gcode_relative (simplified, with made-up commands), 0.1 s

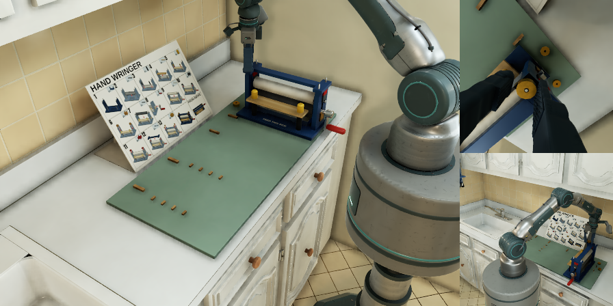R 544 -455 197, 0 -5 -100, 15 -99 5, 33. Base. Camera 290 936 852, 18 -78 -60, -98 -22 -2

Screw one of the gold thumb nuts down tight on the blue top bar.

G91 G1 X2.8 Y1.5 Z-0.5 A0.0 B-0.2 C12.0 S33.1
